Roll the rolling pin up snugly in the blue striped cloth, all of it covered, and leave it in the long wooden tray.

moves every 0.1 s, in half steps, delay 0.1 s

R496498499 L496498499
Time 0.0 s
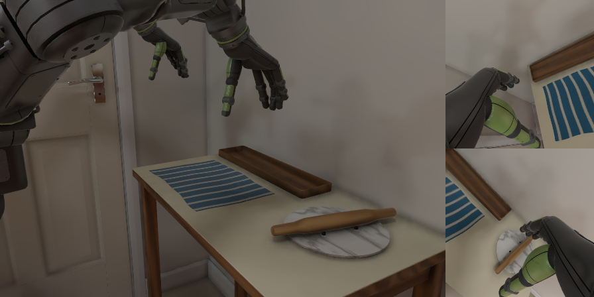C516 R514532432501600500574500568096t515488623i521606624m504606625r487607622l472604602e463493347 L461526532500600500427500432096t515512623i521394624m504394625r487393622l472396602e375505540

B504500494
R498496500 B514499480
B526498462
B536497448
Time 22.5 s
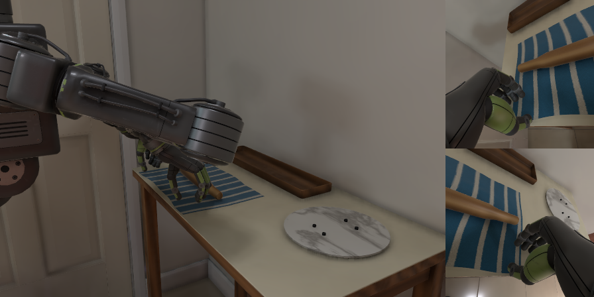C516 R480594464501600500599499511031t515524624i521570625m504570625r487571622l472573609e496539398 L445595523500600501439501421032t515476625i521430626m504429625r488429622l472427609e391532568

R498516498 L498514498500500498500
R498514498 L500514498
R498512498 L500512500
L498506498
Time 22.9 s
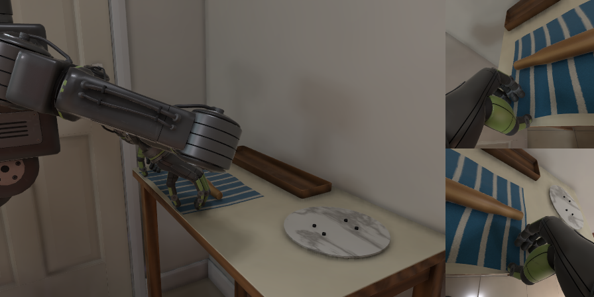C516 R480598464501600500599499511031t515524624i521570625m504570625r487571622l472573609e495541398 L445598524501600501439501421032t515477625i521430626m504429625r488429622l472427609e391534567

Ri500501500 L498506500
R500504500
hold
Rt500504500i500496500m500496500r500495500l500495500 Lt501495500i500507499m500505500r500505500l500505500
R502502500 L502504500
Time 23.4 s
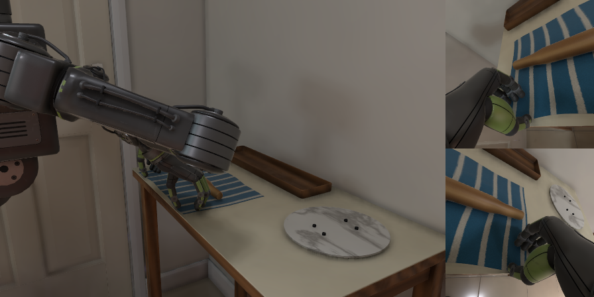C516 R480598464501600500599499511031t515524624i521570625m504570625r487570622l472573609e495541397 L445598523501600501439501421032t515476624i521430626m504430625r488430622l472427609e391534567

R504502503i500496500m500496500r500494500l500495500 L504502503i500506500m500505500r500505500l500505500
R506502503t500503500i500496500m500496500r500494500l500495500 L507502505t501494500i500504500m500505500r500505500l500505500
R508502503t500503500i500496500m500496500r500495500l500495500 L507502505t501494500i500504500m500505500r500505500l500505500
R508502503500500498500t500503500i500496500m500496500r500494500l500495500e504494503 L506502503i500505500m500505500r500505500l500505500
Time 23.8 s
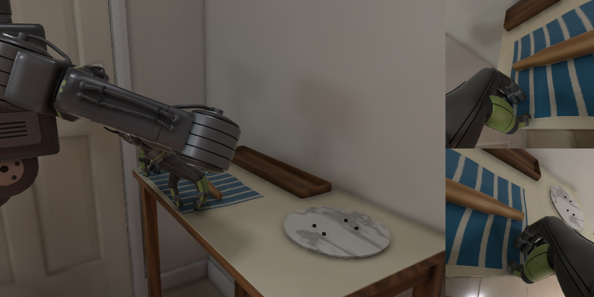C516 R481598465500600500599500511021t515527624i521563625m504564625r487562622l472565609e495541397 L446598524501600501439501421021t514473625i521438625m504437625r488437622l472435609e391533567

R506502503t500504500i500496500m500496500r500494500l500495500 L506504503t501493499i500505500m500505500r500505500l500505500
R506502503t500504500i500496500m500496500r500494500l500495500 L507504505t501493499i500505500m500505500r500505500l500505500
R508502503t501504500i500496500m500496500r500494500l500495500 L507504505t501493499i500505500m500505500r500505500l500505500
R508502503t501504500i500495500m500496500r500494500l500495500 L507502505t500494500i500505500m500505500r500505500l501505500
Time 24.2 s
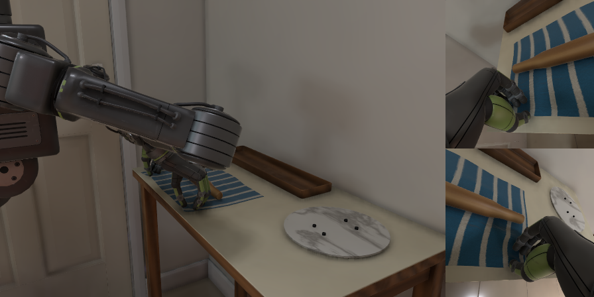C516 R482598466501600500599499512014t514530624i521559625m504559625r487556622l472559609e496540398 L447598525501600501439501421011t515469625i521443625m504443625r488443622l472441609e391533567

R506502503t500504500i500495500m500496500r500494500l500495500 L505502505t500494500i500505500m500505500r500505500l501505500
R506502503t500504500i500495500m500495500r500494500l500494500 L506502503t500494500i500506500m500505500r500505500l500505500
R506502503t500504500i500495500m500495500l500494500 L506504503t501493499i500506499m500505500r500505500l500505500
Rt500505500i500495500m500495500l500495500 L504504503t501492500i500505499m500505500r500505500l500505500
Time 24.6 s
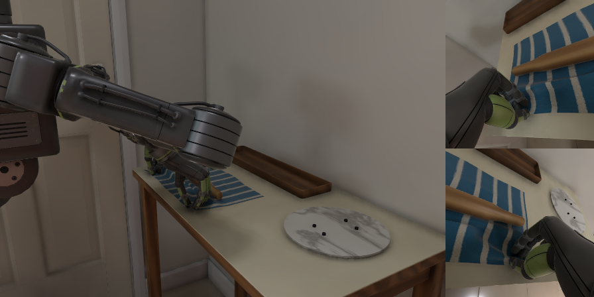C516 R483598466501600500599499511004t515534624i521553625m504554625r487549622l472553610e496540398 L449598525501600501439501421001t514465625i521449626m504449625r488449622l472447609e392533567

Rt500505500i500495499m500495500 Lm500504500
Rt500505500i500495499m500495500 Lt501492499
Rt500506500 Lt501490499i500501500m500501500
Rt500503500i500499500m500499500 Lt501490497i500503499m500502499
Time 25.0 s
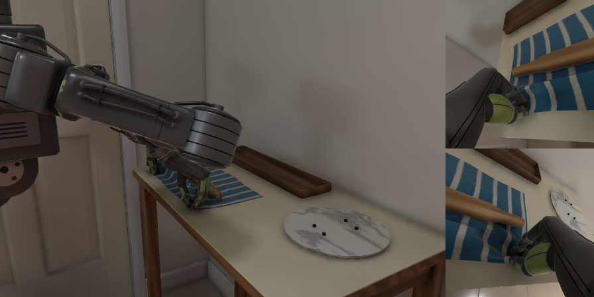C516 R484598467501600500599499511000t515537625i521550625m504548626r487547622l472549609e496539398 L449598525501600501439501421000t514462626i521451625m504452626r488453622l472451609e392533567

Rt501508498i499496499m500498499 Lt502489496i500504498
Rt501509497i499495498m500497499 Lt501488496i500506498m500503498
R500498498t501514495i499492497m501495498 L500498502t502484495i499508497m500504498
R500486498t502519493i499489496m501494497 L500486502t502478493i498511496m500505498
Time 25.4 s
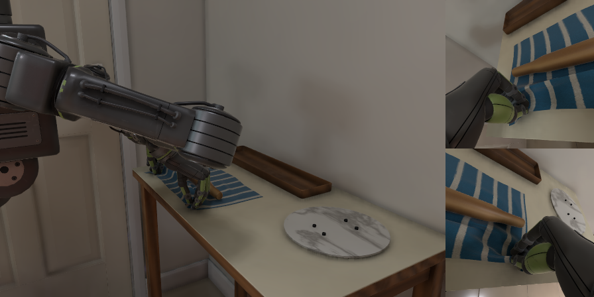C516 R484597467501600500599499511000t515539625i521550625m504548626r487547622l472549609e496539398 L449598525501600501439501421000t514459625i522451625m504453625r488453622l472451609e392533567

R506476503t502520492 L506474503t502478492m501505497
R511470506i498491496 L511470506t503479492
R517470509 L517470509m501506497
R521474511i498490496 L521472511
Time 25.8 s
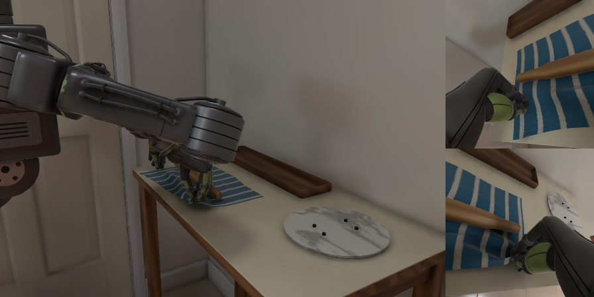C516 R486592468501600500599499511000t515541624i520549625m504548626r487547622l472549609e497537398 L452592527501600501439501421000t514456625i521450626m504452626r488453622l472451609e392530568

R517480510 L517478509t501500499i500499500m500498499r500496500l500496500
R508490503
hold
Lt501492497i499505498m500501499
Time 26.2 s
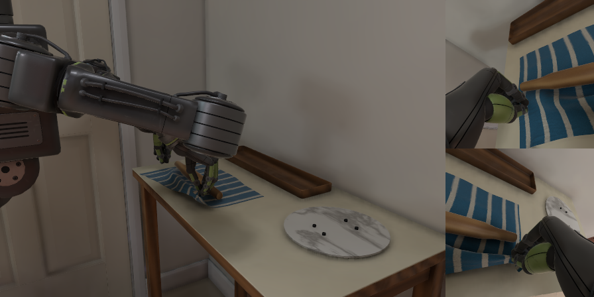C516 R489590469501600500599499511000t515541624i520549625m504548626r487547622l472549609e497535398 L454590528501600501439501421000t514458625i521448626m504450625r488450622l472448609e393528568

Lt501495499i499504499m500501500
Lt501495499
Lt501496499i500503499
R498500500 Lt501497499i500502499m500500499
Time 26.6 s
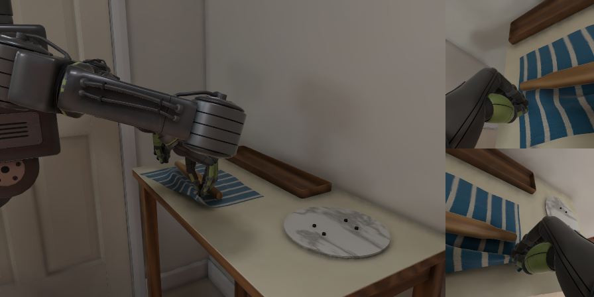C516 R489590469501600500599499511000t515541624i520549625m504548626r487547622l472549609e497535398 L454590528501600501439501421000t514458625i521449626m504450625r488449622l472447609e393528568

Lt501498499m500500499
hold
hold
Lt501495498
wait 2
Lm500501500
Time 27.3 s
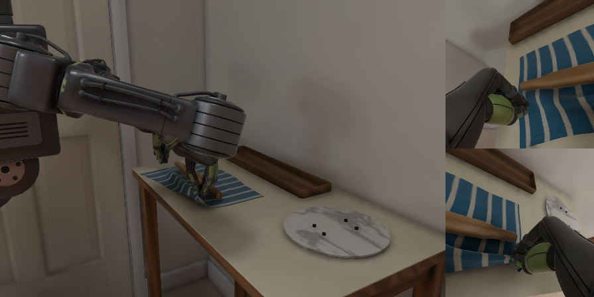C516 R488590469501600500599499511000t515541624i520549625m504548626r487547622l472549609e497535398 L454590528501600501439501421000t513460625i522451625m504450625r488449622l472447609e393528568

hold
Li501499500
hold
Lt501496499i501498500
hold
hold
Lt501497499
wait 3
Lt501496498
hold
Li500498500
Lt501494499i500499500
L498498498t501495499i501496501
L493502495t501498499i501495501m500498500r500498500l500498500
L489504492t501505499i501490501m500493500r500493500l500494500
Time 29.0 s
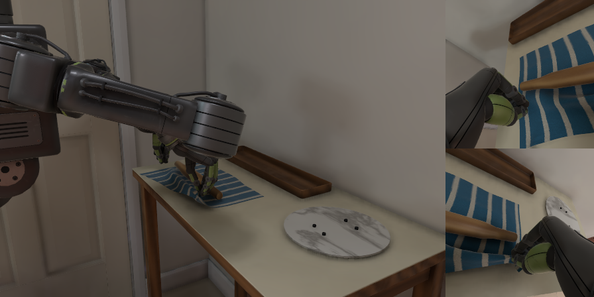C516 R488590469501600500599499511000t515541624i520549625m504548626r487547622l472549609e497535399 L453590528501600501439501421000t514459624i522451625m504450625r488449622l472447609e392528568

L487504494t500509500i501488501m500492501r500492500l500493500
L487504494i500490500m500492501r500493500l500493500
L487506492t500507501i499492500m500493501r500494500l500493500
L487506492500500502500t501506500i499493499m500492500r500493500l500492500
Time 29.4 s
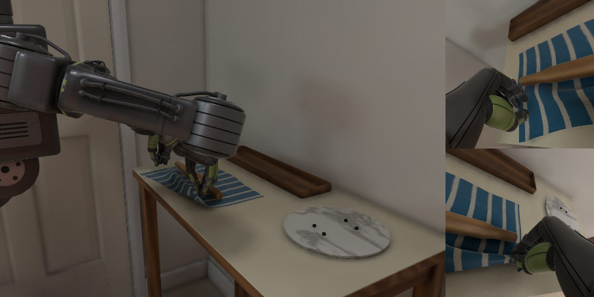C516 R488590469501600500599499511000t515541624i520549625m504548626r487547622l472549609e497535399 L451591527501600501439502421012t514467624i522439626m504442625r488441622l472439609e392529568

L487504492
L487504492t501505500i500495500m500494500r500494500l500494500
L487504492
L487504492t500504500i499496500m500495500r500495500l500495500
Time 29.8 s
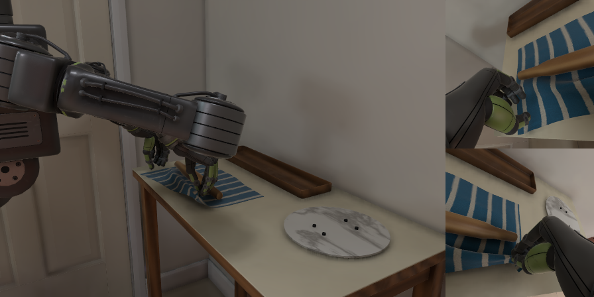C516 R488590469501600500599499511000t515541624i520549625m504548626r487547622l472549609e497535398 L448593525500600501439501421025t515473624i522433626m504434626r488433622l472431609e392530568

L489506492
L491510495
L494512497
L496514497
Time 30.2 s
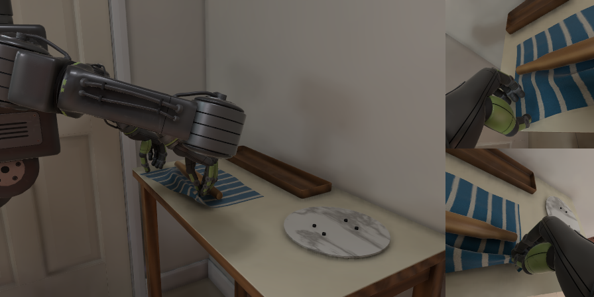C516 R488590469501600500599499511000t515541624i520549625m504548626r487547622l472549609e497535398 L446595524500600501439501421032t515476624i521430625m504430625r488429622l472427609e391532568

L498516498
L498516498
hold
hold
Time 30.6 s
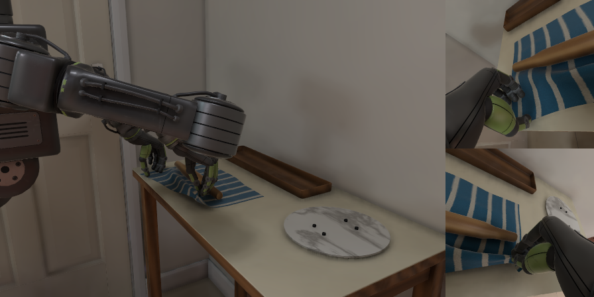C516 R488590469501600500599499511000t515541624i520549625m504548626r487547622l472549609e497535399 L446598524500600501439501421032t514476624i521430625m504430625r488429622l472427609e391534567

Lt501501501
hold
Lt501496501i500505500m500505500r500505500l500505500
L502504500
L504504503t501495500i500505500m500505500r500505500l500505500
L505504505t501493499i500505500m500505500r500505500l500505500
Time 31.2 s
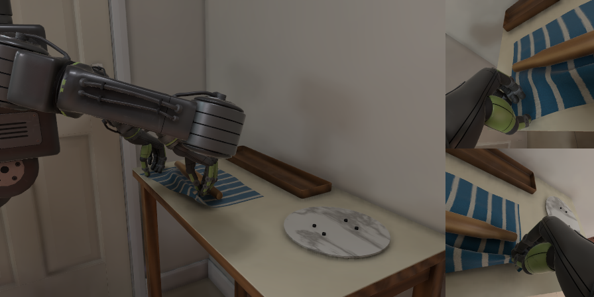C516 R488590469501600500599499511000t515541624i520549625m504548626r487547622l472549609e497535399 L447598524500600500439500421027t513476625i521434625m504434625r488434622l472432609e391533567

L507504505t502492499i500505500m500505500r500505500l500505500
L507504505i500505500m500505500r500505500l500505500
L506504503t501495500i500505500m500505500r500506500l501505500
L506504503t501495500i500505500m500505500r500505500l501505500
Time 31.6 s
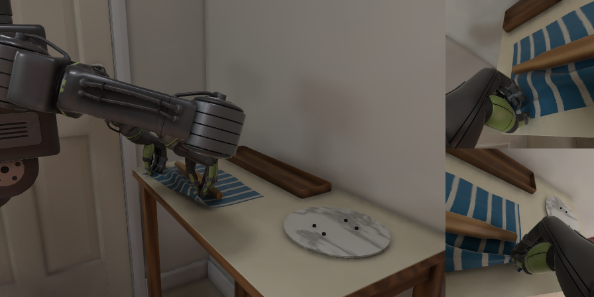C516 R488590469501600500599499511000t515541624i520549625m504548626r487547622l472549609e497535399 L448598525500600500439500421016t514471624i521440625m504440625r488439622l472437609e391533567

L505504505t501494500i500505500m500505500r500506500l500505500
L505504505t502493500i500505500m500505500r500506500l500505500
L505504505t502492500i500505500m500505500r500506500l500505500
L505504505t501492499i500505500m500505500r500506500l500505500
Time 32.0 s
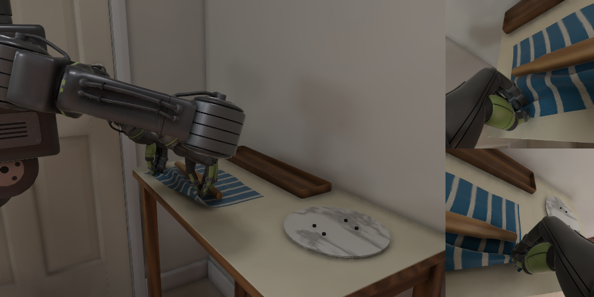C516 R488590469501600500599499511000t515541624i520549625m504548626r487547622l472549609e497535399 L449598526500600500439500421008t514468625i521446626m504446626r488447622l472443609e392533567

L505506505t501491499i500506499m500505500r500506500l500505500
Lt501491499i500506499m500506500l500505500
hold
Lt502490499
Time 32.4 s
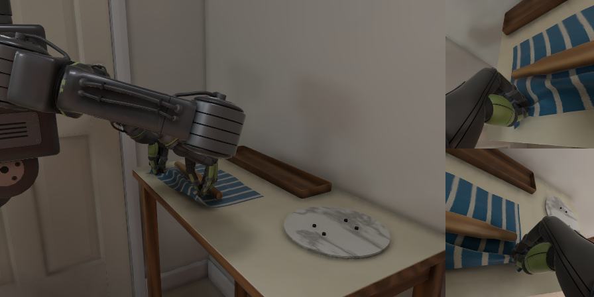C516 R488590469501600500599499511000t515541624i520549625m504548626r487547622l472549609e497535399 L450598526500600501439501421000t513464626i521450625m504451626r488453622l472450609e392533567

Lt502492498m500502499
Lt502487496i500504499m500503498
hold
L498502500t503484495i499505498m501504498
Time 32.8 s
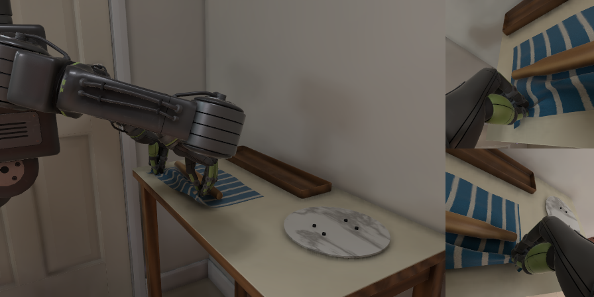C516 R488590469501600500599499511000t515541624i520549625m504548626r487547622l472549609e497535399 L451598526500600501439501421000t513464626i521452625m504452626r488453622l472451609e392533567

L498492502t503479493i499508497m501506497
L502482502t503476492i498510496
L509472505t503476491
L515468506
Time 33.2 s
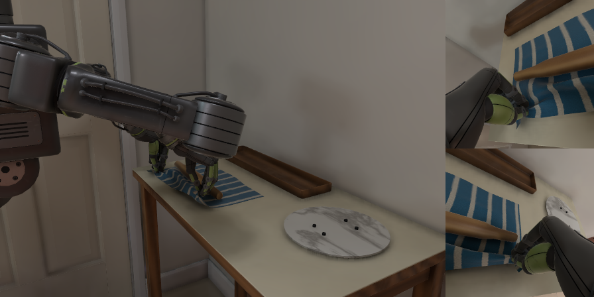C516 R489590470501600500599499511000t515541624i520549625m504548626r487547622l472549609e497535399 L451596527500600501439501421000t513462626i520451625m504451626r488453622l472451609e392532567

L519470511
L519476511
L511486506
hold
